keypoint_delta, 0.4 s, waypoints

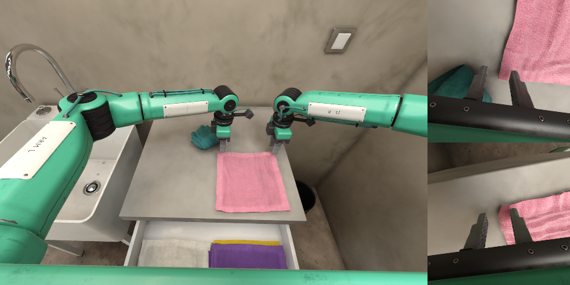R 238 557 463, 0 100 -9, -1 -9 -100, 35. L 34 553 468, 0 100 -9, -3 -9 -100, 34. Base. Camera 1462, 0 75 66, 100 0 0

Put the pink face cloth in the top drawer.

R504467497499498517499503507 L503467497499503505499498517 B500500500
